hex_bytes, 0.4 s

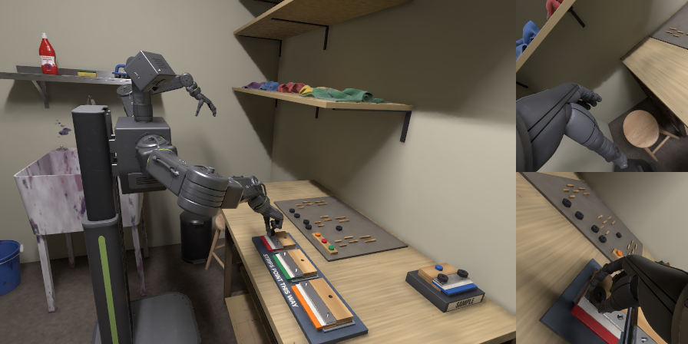R 76 504 869, 0 100 0, 93 0 37, 5, tips -3 27 105, 26 52 105, 5 37 59, -8 35 53, -18 33 48. L -277 187 1529, 0 100 0, -92 0 -40, 81, tips 13 10 103, 18 -89 104, 3 -90 105, -11 -90 102, -24 -88 86. Base. Camera 559, 2 31 95, 100 -6 0

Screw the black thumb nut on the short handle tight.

800800800800800800FFF89A84C7FA7B578E7DD800800800800800800800800800800800800800800800000800800800800800800800800800800800800800800800800800800
